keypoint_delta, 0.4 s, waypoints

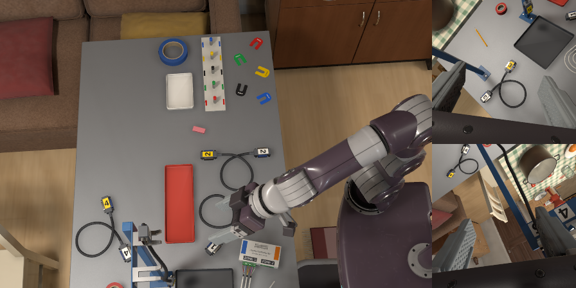R -16 1157 326, -68 72 -11, -17 -30 -94, 78. L 49 1374 33, -61 73 31, 75 40 53, 94. Base. Camera 1781, -2 91 41, 100 2 0

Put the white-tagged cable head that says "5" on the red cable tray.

R420456460455450511502506509 L500500500499500500499500500 B500500500
